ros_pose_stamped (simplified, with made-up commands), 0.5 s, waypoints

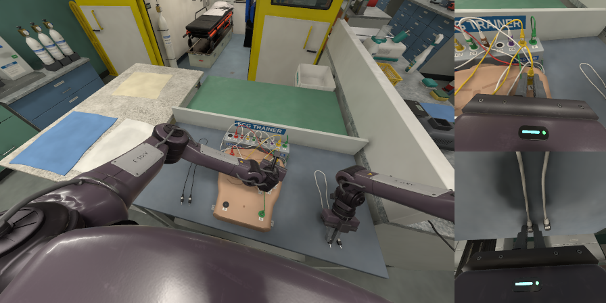R 311 -364 18, -57 -4 -82, 6 -100 0, 12. L 565 -108 95, 80 -24 -55, -28 -96 0, 12. Base. Camera 120 18 719, 58 15 -80, 26 -97 0
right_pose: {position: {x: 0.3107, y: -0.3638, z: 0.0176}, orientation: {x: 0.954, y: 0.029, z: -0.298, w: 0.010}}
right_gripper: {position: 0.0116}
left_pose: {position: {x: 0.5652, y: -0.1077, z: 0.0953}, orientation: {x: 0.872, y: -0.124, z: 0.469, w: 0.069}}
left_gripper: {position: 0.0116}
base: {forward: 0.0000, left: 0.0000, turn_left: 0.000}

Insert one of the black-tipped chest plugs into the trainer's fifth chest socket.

right_pose: {position: {x: 0.3166, y: -0.3551, z: 0.0616}, orientation: {x: 0.977, y: 0.063, z: -0.205, w: -0.010}}
right_gripper: {position: 0.0000}
left_pose: {position: {x: 0.5658, y: -0.1074, z: 0.0948}, orientation: {x: 0.879, y: -0.130, z: 0.454, w: 0.067}}
left_gripper: {position: 0.0266}
base: {forward: 0.0001, left: -0.0001, turn_left: -0.002}
